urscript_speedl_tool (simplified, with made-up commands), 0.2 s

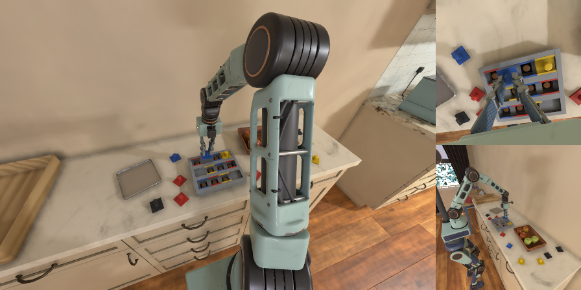R -52 540 542, -10 99 4, 95 9 31, 18. Base. Camera 637, 0 68 73, 100 0 0

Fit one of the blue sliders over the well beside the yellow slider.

speedl(in_tool([-0.004, 0.005, 0.056, 0.00, 0.00, 0.05]), a=5)
rq_move(237)
set_base([0.000, 0.000, 0.00])
